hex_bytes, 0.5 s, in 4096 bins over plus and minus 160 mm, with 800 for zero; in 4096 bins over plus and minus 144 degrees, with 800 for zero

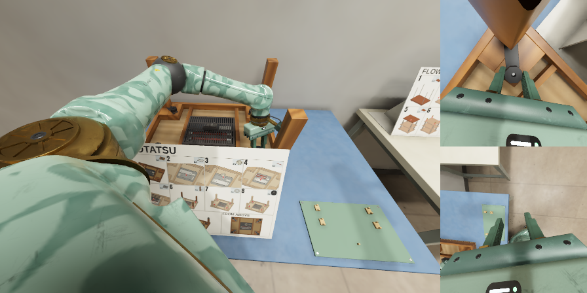R 581 189 -79, 18 98 10, 22 6 -97, 45. L 158 470 385, 11 96 -24, -90 0 -43, 34. Base. Head 48 50. Camera 545, 0 77 64, 100 0 0

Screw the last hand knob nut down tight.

8008008008008008009678057EC80376B805A36965800800800800800
